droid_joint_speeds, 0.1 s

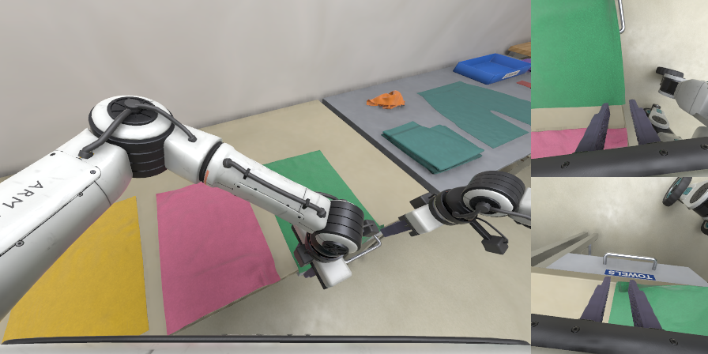R joints 56 82 -79 119 -111 60 -161, 390 -362 846, 21 7 -98, -38 93 -1, 35. L joints 87 -10 -110 98 80 -75 45, 296 -98 848, 9 3 -100, -91 -40 -9, 38. Torso joints 403. Base. Head 0 50. Camera 147 0 1367, 64 0 -77, 0 -100 0

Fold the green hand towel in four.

[0.17, -0.12, 0.17, 0.05, 0.10, 0.49, 0.77, 0.73, 0.11, 0.22, 0.18, 0.13, 0.14, -0.03, -0.22, 0.70, 0.000, 0.000, 0.000, 0.00, 0.00, 0.00]
